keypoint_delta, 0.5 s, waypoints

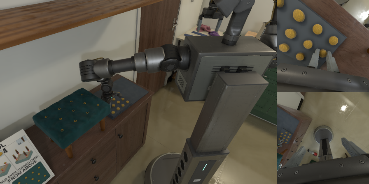R 450 389 1104, 0 100 0, 99 0 13, 110. L -156 932 927, 0 100 0, -30 0 -95, 22. Base. Camera 970, 4 64 77, 100 -6 0

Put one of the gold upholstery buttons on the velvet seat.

R500500500 L500456500508501521493501479 B500500500
